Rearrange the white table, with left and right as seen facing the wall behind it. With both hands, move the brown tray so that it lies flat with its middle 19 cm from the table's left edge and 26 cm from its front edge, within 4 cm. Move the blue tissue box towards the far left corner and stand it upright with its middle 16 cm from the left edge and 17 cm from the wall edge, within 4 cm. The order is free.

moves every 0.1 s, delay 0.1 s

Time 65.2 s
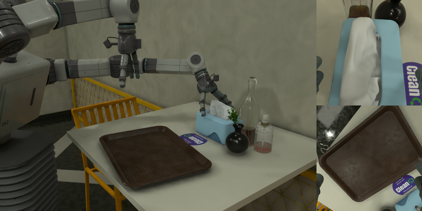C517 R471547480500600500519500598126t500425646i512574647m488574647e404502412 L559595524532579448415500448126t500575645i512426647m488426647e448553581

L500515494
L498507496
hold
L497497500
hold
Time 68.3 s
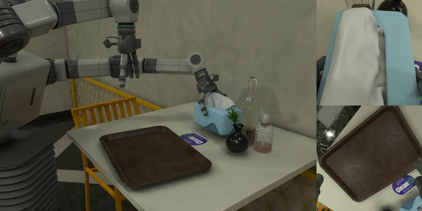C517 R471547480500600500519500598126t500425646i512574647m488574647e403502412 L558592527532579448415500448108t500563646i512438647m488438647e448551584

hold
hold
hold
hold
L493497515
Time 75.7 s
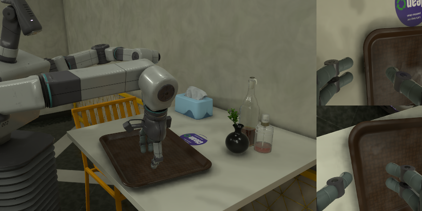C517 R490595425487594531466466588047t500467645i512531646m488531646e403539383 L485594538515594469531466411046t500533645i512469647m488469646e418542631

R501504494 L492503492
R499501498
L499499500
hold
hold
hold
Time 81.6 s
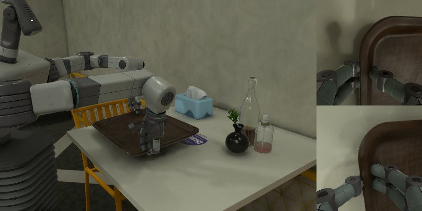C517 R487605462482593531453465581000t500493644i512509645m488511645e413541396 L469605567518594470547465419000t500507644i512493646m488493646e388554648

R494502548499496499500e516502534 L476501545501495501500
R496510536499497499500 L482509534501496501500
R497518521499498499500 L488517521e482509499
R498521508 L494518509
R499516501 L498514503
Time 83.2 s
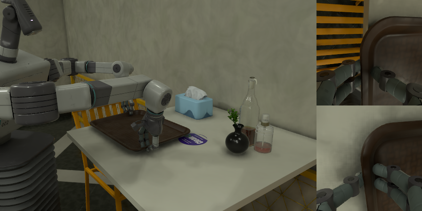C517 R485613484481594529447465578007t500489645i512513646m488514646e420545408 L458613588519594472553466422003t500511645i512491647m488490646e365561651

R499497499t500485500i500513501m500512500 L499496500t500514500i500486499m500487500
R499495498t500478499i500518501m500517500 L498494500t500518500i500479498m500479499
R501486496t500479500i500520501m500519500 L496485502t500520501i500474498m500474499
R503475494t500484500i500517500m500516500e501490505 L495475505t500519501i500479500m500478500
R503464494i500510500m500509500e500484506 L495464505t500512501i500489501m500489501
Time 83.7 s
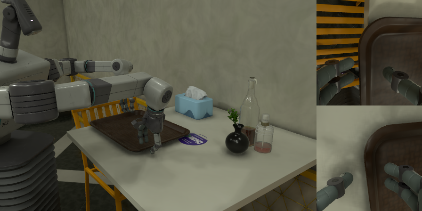C517 R486609483481594529447466578049t500466645i512532647m488532646e420544408 L457609589519594472553466422046t500531645i512467646m488467646e364561651

R502457495e499483505 L496457504i500497501m500497501
R500457497e500485506 L497457501
R499462498e500487507 L499462499500500500500i500501500
R499467500 L500467499
R498475500 L499475499
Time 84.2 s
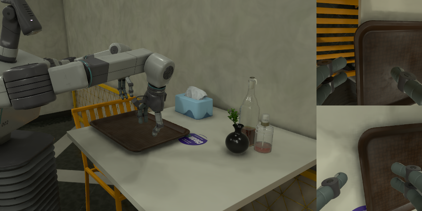C517 R487588481481594529447466578061t500460645i512539646m488538646e418534409 L457588590519594472553466422062t500540646i512460647m488461647e366560651

R498486499 L498485499
hold
hold
hold
hold
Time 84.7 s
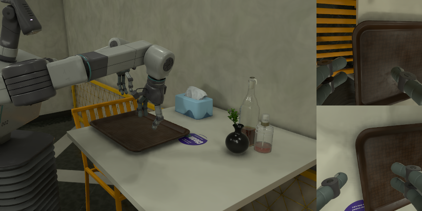C517 R487585481481594529447466578061t500460645i512539646m488538646e418533409 L457584590519594472553466422062t500540646i512460647m488461647e367560651

hold
hold
hold
hold
hold
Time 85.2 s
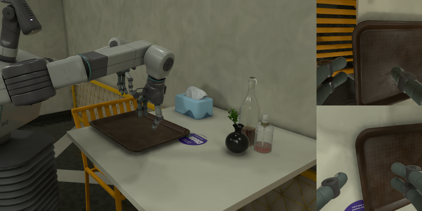C517 R487584481481594528447466578061t500460645i512539646m488538646e418533409 L457584590519594472553466422062t500540646i512460647m488461647e367560651

R498498499 L499498500
done
